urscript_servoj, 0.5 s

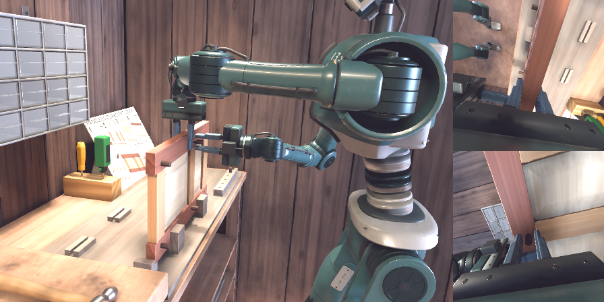R joints 9 31 -51 126 -55 -63 -17, 464 -125 1034, 100 -2 0, 0 0 -100, 24. L joints 91 -3 -91 64 91 -90 -24, 496 -74 1035, 0 0 -100, 100 -1 0, 24. Torso joints 465. Base. Camera 191 906 1279, 18 -95 -24, -98 -20 5
servoj([0.1619, 0.5362, -0.8987, 2.2051, -0.9623, -1.1072, -0.2984]) # right
rq_move(199) # right
servoj([1.5840, -0.0459, -1.5807, 1.1199, 1.5864, -1.5638, -0.4199]) # left
rq_move(200) # left
set_torso([0.465])
set_base([0.000, 0.000, 0.0000])

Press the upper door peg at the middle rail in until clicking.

servoj([0.0993, 0.5527, -0.9210, 2.2685, -1.0203, -1.1361, -0.3005]) # right
rq_move(254) # right
servoj([1.5830, -0.0456, -1.5821, 1.1207, 1.5849, -1.5626, -0.4191]) # left
rq_move(254) # left
set_base([0.000, 0.000, 0.0003])
